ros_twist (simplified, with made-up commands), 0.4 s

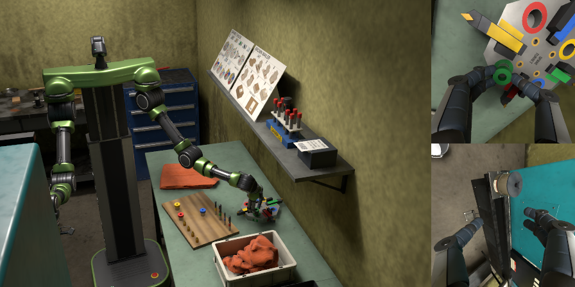R 777 -341 251, 67 -7 -74, 73 -7 67, 70, tips 0 -44 146, 12 43 147, -12 43 147. L 527 647 68, -7 12 -99, -48 87 14, 22, tips 0 20 144, 12 -19 146, -12 -18 146. Base. Camera 2133 -184 1386, -83 31 -46, 36 93 -1

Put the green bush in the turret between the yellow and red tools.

right_twist: {linear: {x: 0.000, y: 0.000, z: 0.000}, angular: {x: 0.00, y: 0.00, z: 0.00}}
right_gripper: {position: 0.070}
right_thumb: {thumb_x: 0.000, thumb_y: 0.000, thumb_z: 0.000}
right_index: {index_x: 0.000, index_y: 0.000, index_z: 0.000}
right_middle: {middle_x: 0.000, middle_y: 0.000, middle_z: 0.000}
left_twist: {linear: {x: 0.000, y: -0.001, z: -0.005}, angular: {x: -0.12, y: -0.06, z: 0.00}}
left_gripper: {position: 0.007}
left_thumb: {thumb_x: 0.000, thumb_y: 0.000, thumb_z: 0.000}
left_index: {index_x: 0.000, index_y: 0.000, index_z: 0.000}
left_middle: {middle_x: 0.000, middle_y: 0.000, middle_z: 0.000}
cmd_vel: {linear: {x: 0.000, y: 0.000}, angular: {z: 0.000}}
